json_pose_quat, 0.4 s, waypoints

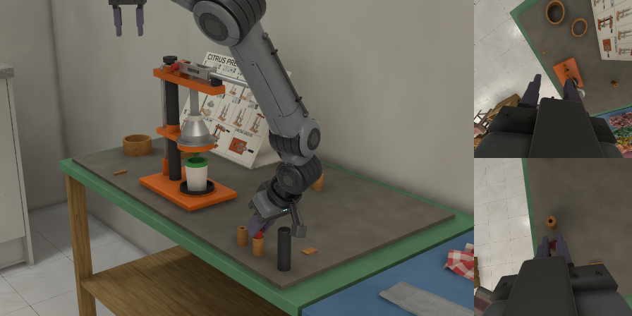R 361 -372 844, 1 62 -79, 100 0 1, 16. L 415 245 1182, 0 0 -100, 80 -60 0, 47. Base. Camera -472 -1411 1467, 57 75 -33, 80 -60 -1
{"right": {"position": [0.361, -0.372, 0.844], "rotation": [0.229, -0.667, -0.669, -0.234], "gripper": 0.016}, "left": {"position": [0.415, 0.245, 1.182], "rotation": [0.001, -0.894, -0.449, -0.001], "gripper": 0.047}, "base": [0.000, 0.000, 0.000]}

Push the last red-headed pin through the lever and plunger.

{"right": {"position": [0.360, -0.367, 0.902], "rotation": [0.216, -0.657, -0.686, -0.227], "gripper": 0.000}, "left": {"rotation": [0.001, -0.894, -0.448, -0.001]}}
